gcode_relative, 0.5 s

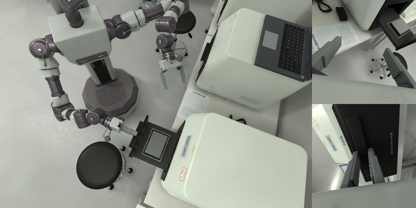R 652 86 894, 71 69 -11, -8 -8 -99, 20. L 477 370 926, 83 -5 -56, 2 -99 12, 104. Camera 820 74 1751, -31 18 -93, 39 92 4

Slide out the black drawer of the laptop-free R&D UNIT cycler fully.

T1 G91 G1 X-4.5 Y-2.9 Z-1.7 A-1.0 B0.4 C0.8 S45.1
T2 G91 G1 X29.5 Y-24.6 Z-0.5 A1.3 B0.8 C-6.0 S97.6
